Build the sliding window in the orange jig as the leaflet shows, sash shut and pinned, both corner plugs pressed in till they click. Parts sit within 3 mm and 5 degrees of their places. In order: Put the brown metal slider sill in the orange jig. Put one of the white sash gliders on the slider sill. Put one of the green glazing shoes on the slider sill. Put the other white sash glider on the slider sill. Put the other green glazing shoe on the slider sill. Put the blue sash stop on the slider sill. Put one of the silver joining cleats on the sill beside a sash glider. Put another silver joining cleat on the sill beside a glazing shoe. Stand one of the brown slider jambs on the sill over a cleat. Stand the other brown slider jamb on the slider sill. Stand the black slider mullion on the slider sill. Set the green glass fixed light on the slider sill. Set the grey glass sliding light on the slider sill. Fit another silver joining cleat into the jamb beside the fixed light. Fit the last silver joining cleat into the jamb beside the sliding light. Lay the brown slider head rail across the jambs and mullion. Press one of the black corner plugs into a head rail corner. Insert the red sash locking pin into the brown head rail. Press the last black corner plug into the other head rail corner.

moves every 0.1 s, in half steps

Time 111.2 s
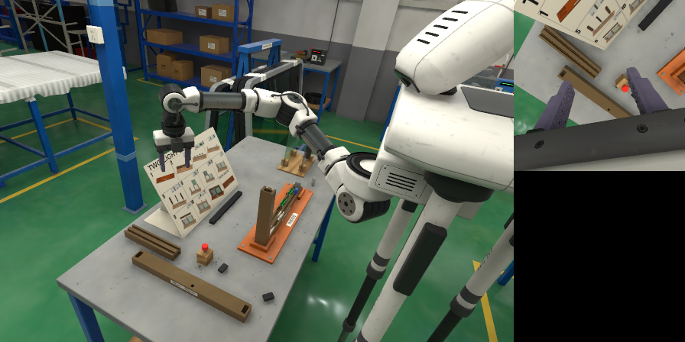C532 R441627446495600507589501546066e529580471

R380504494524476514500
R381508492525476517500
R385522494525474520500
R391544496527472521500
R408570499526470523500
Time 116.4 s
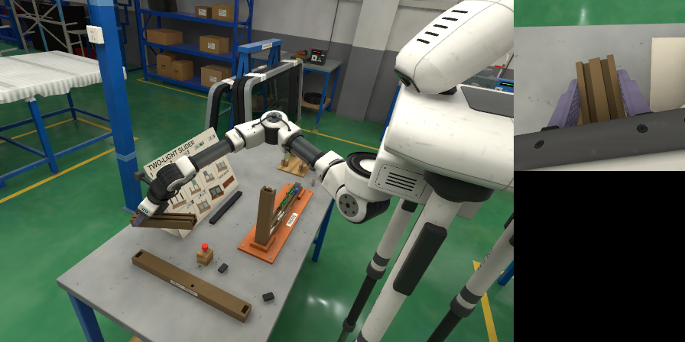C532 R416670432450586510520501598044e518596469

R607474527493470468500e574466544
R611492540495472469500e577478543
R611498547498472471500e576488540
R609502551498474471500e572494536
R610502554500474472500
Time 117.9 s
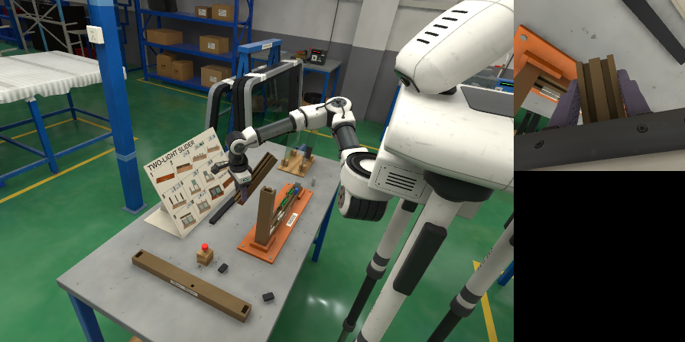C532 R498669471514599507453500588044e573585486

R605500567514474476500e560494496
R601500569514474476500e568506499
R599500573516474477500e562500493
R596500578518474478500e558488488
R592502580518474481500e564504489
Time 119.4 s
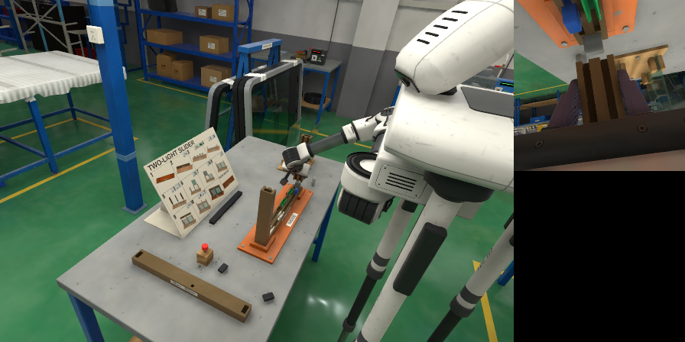C532 R559676526531572563410500545044e616586476

R505520508503498499500
hold
hold
hold
R498508499
R499516497
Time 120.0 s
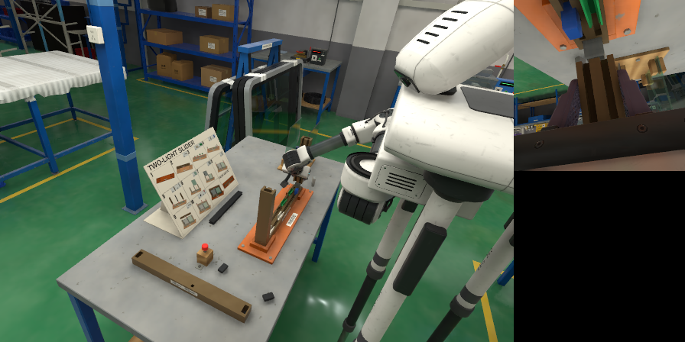C532 R559678527531571563410499544044e616588476

R499524497
R500526500
R500530500
R500528500
R500518500
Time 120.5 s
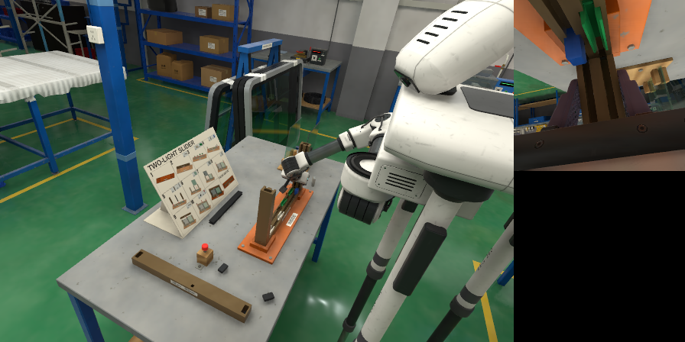C532 R559686527531571563410499545044e615593478

hold
hold
R500502500500500500511
hold
hold
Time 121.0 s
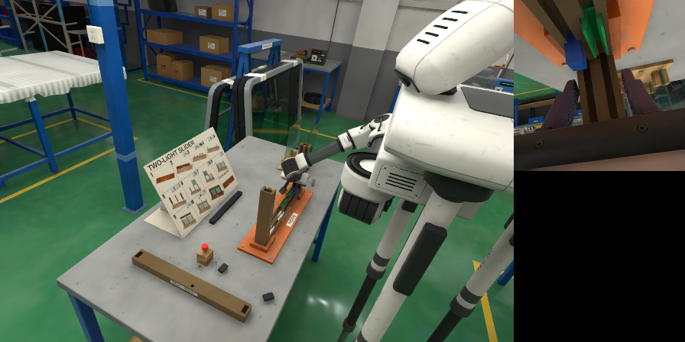C532 R559686527531571563410500544055e615593478

hold
R497494493
R491482483
R485468470
R479456462497500501500
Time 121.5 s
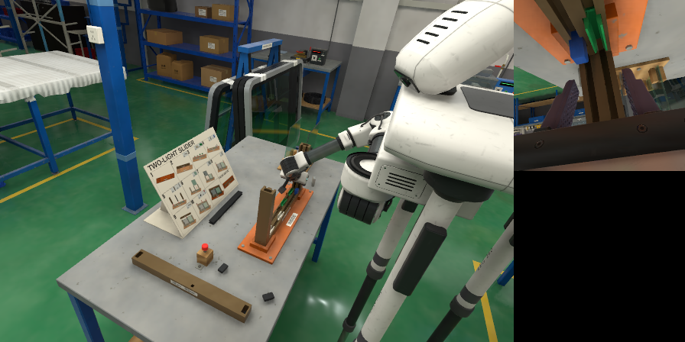C532 R557682523531571563410499544055e614591478

R459460455488500505491
R432476450473500514500e491496504
R408496448457500521500e486518512
R396508448448500525500e480532518
R388514450444500527500e472546523
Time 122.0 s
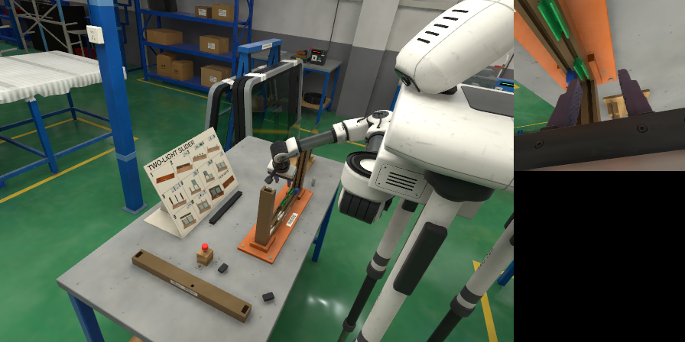C532 R537678510518591538410500544046e611591480

R387516452441500528500
R387516452440500530500
R387514452440500530500
R387512452443500529500
R387512452443500529500
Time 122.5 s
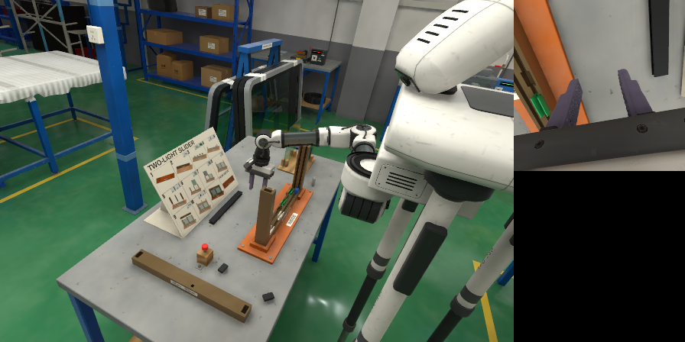C532 R508681497494599488410500544046e600607486

R388510450443500529500
R388510450441500528500
R391512452444500527500
R395518454445500526500
R415526463456500523500
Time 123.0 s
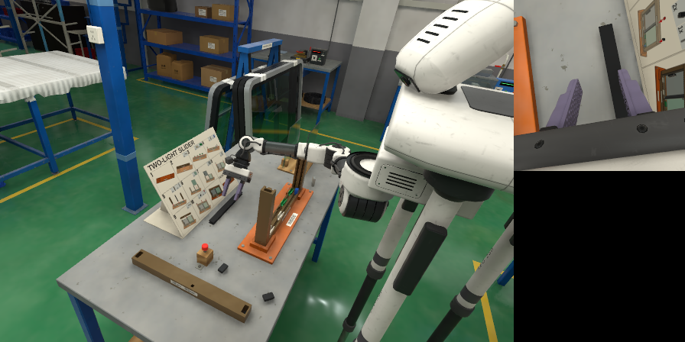C532 R480684485473577442410501544046e583629488

R446538477472500516500
R476536490486502508500
R493526496
R498514499
hold
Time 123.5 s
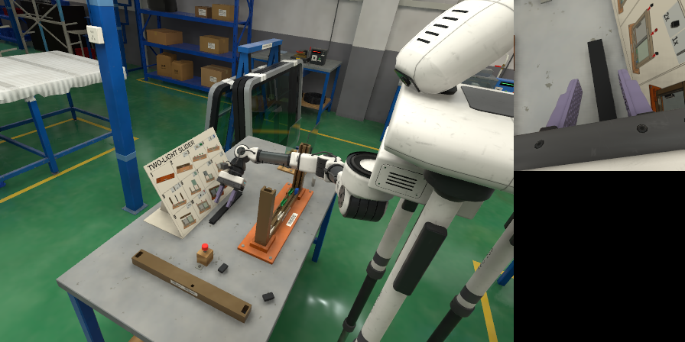C532 R475691483468570436410500544046e576639486

R500502500
hold
hold
R502516501
R503534502
R502542501
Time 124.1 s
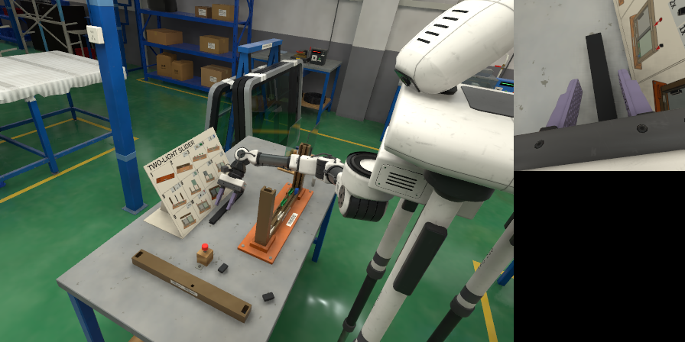C532 R476695483468570436410500544046e576640485

R499538502502500501500
R499524502
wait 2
R501500498500500500460
R500500500500500500460
R500500500500500500460
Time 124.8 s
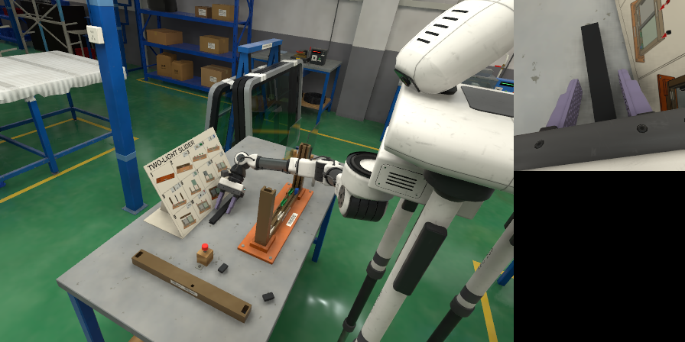C532 R476699484468570436410500544046e575643484

hold
R500500500500500500461
hold
hold
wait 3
R500482500
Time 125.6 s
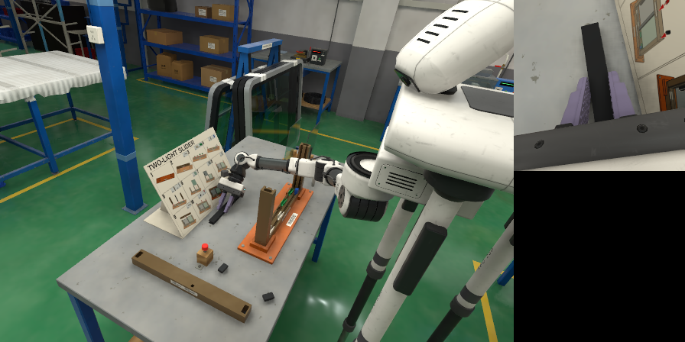C532 R476699484468570436410500544023e575643484

R499460497501500498500
R498434485510508494500
R497418470519518488500
R494410455527526481500
R494412443530532476500
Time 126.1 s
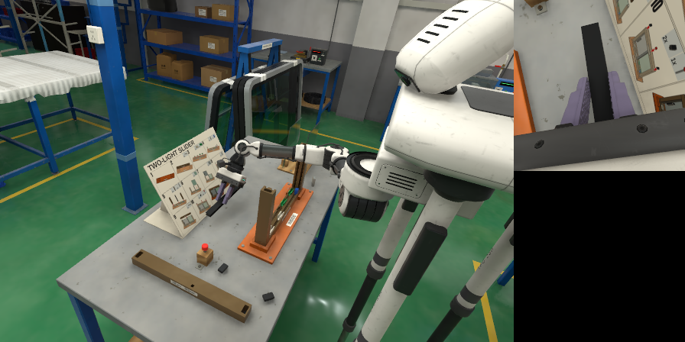C532 R475681476469582452417501556023e581630488

R496416437532536473500
R497414435530538469500
R497412435527536467500
R499410434525536466500
R499412434522538462500
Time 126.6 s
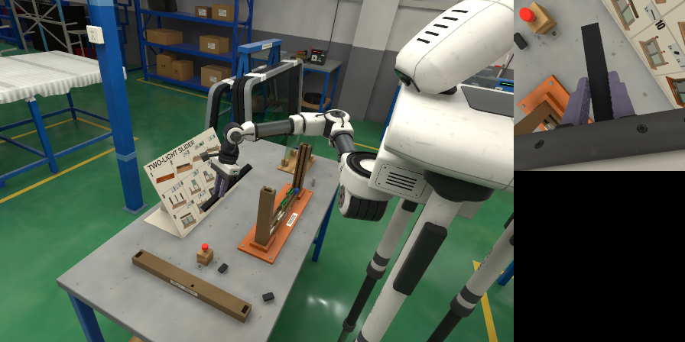C532 R475660460484597483440504580023e574597489

R501414436520538463500
R500424442515532467500e422442475
R501440454512526472500e437474481
R501460470505518480500e453492489
R501476482503510488500e474498494
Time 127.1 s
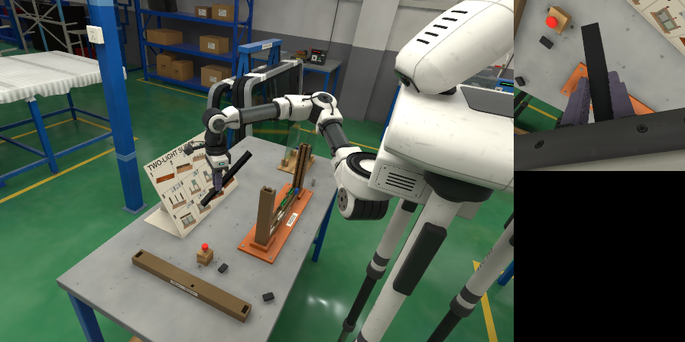C532 R475644448506600495462507592023e557581483

R501490491500504496500
hold
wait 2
B500499500
B499496500
B498492500
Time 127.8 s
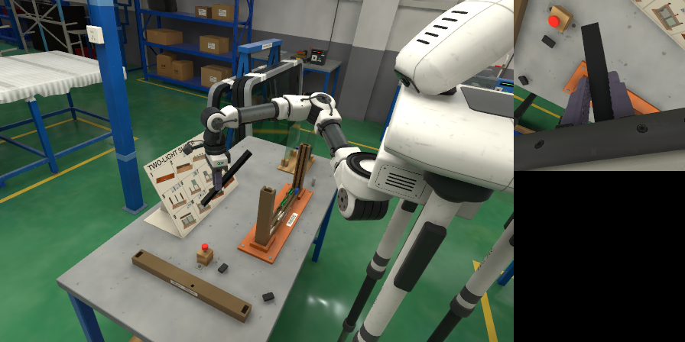C532 R475644447507600495463507593023e556582483

B498487500
B497483499
B497479499
B496475499
B496471500
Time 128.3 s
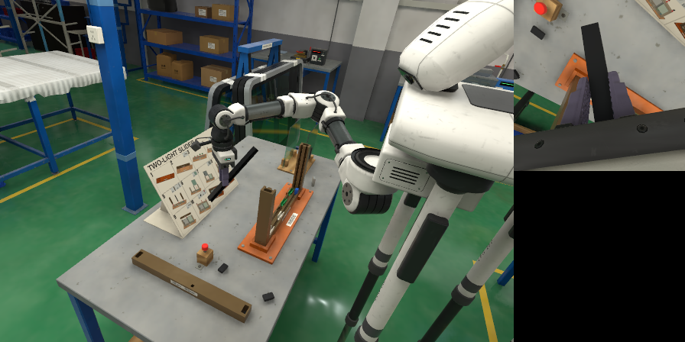C532 R480644454507600495463507593023e561582491

B495468500
B494465500
B493462499
B493459499
B493457499
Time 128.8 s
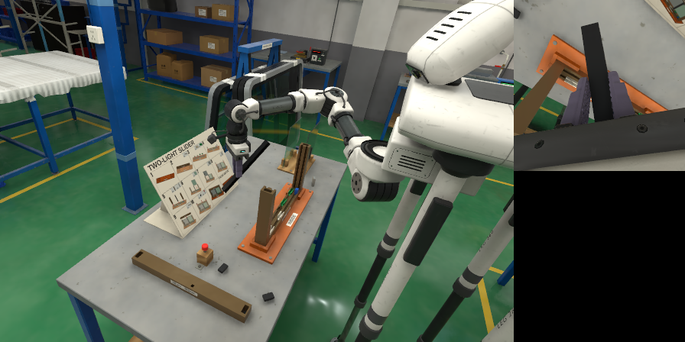C532 R492644470507600495463507593023e572582506

B493456499
B493455499
B493453499
B493453499
B492453499
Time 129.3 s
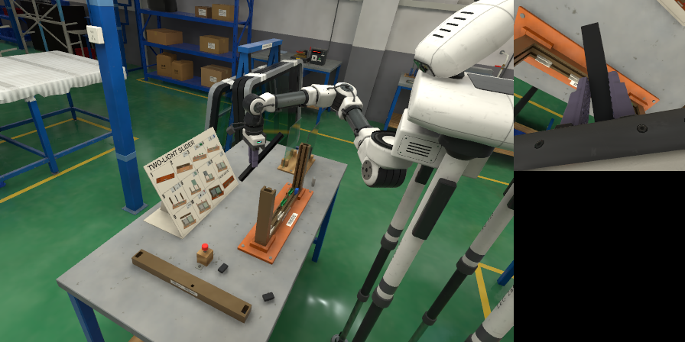C532 R506644490507600495464507593023e587582526

B492454499
B492454499
B493456499
B493457499
B494460499
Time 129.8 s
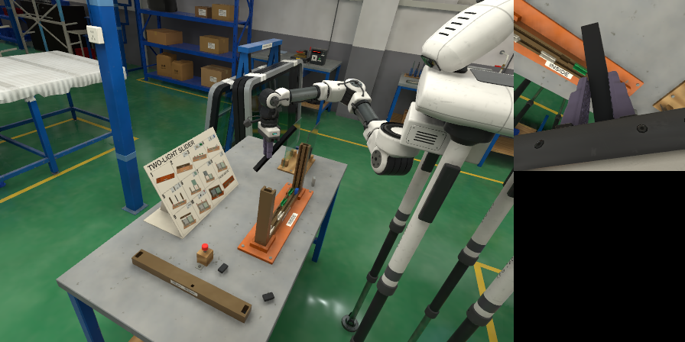C532 R519644508507600495464507593023e601582545

B494462500
B495465500
B495468499
B495472499
B496475499
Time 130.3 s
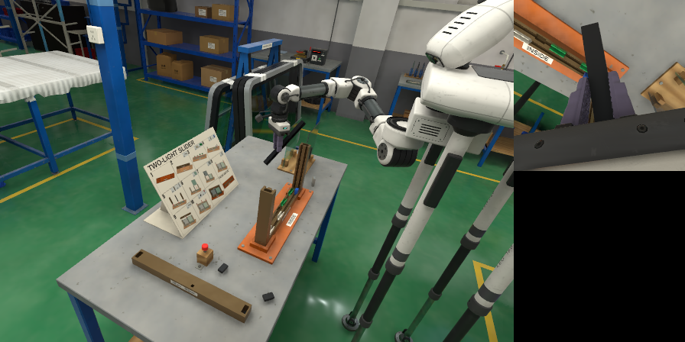C532 R530644523507600495464507593023e612582559

B497479500
B497483500
B498488500
B499492500
hold
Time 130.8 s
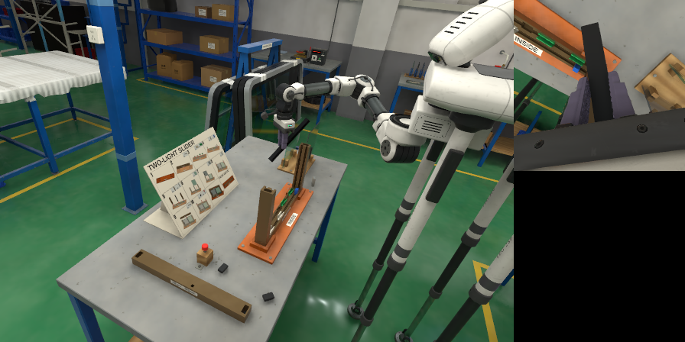C532 R536643531506600495464507593023e617582566

hold
hold
hold
hold
R499506486502508492500
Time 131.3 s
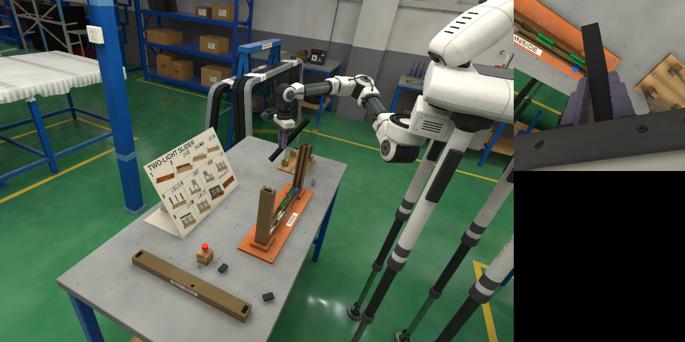C532 R536644531507600495464507593023e617582566

R501516468504516481500
R499528443508528467500
R499536427507536457500
R500538414505542452500
R499540408501544452500
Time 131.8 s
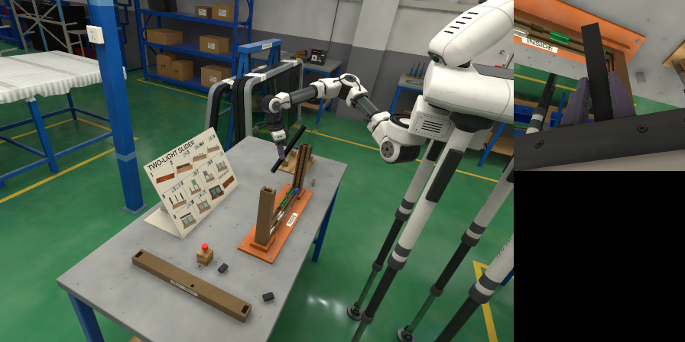C532 R536651516534594494492509599023e596582559

R498540406497546450500
R498542406493546449500
R496546405489544452500
R496550409487542455500
R497550431490534466500
